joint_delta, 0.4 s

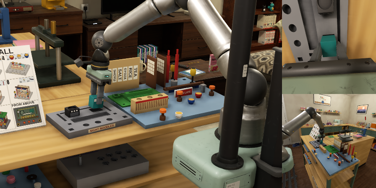R joints 4 49 39 90 -30 50 -49, 568 245 67, -1 11 -99, 100 7 0, 35. Torso joints 579. Base. Camera -898 950 701, 80 -49 -35, -51 -86 4

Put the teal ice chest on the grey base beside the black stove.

R498509493504495487502465
